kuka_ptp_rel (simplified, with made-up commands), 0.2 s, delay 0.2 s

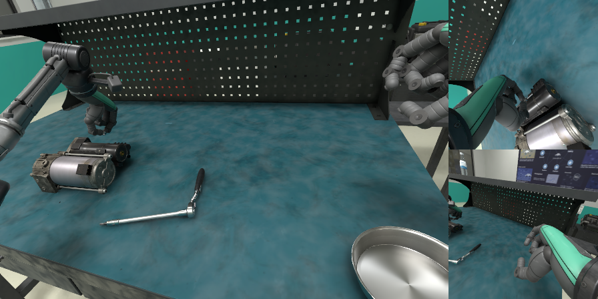R joints 117 63 -74 120 81 -46 59, 561 -68 1040, 18 59 -78, 91 20 36, 17, tips 17 25 107, 17 70 108, 6 44 74, -10 40 66, -21 39 60. L joints 101 47 -45 45 43 -88 -15, 662 553 900, -28 30 -91, -96 -10 26, 0, tips 18 -39 105, 19 -54 108, 7 -43 67, -10 -42 60, -21 -40 55. Torso joints 110. Head 19 13. Camera 233 30 1160, 80 32 -51, 31 -95 -10

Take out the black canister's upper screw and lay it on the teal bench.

R: GRIP(17.2)
L: PTP_REL {A1 -5.81, A2 4.07, A3 2.51, A4 12.08, A5 2.51, A6 -0.92, A7 7.12}
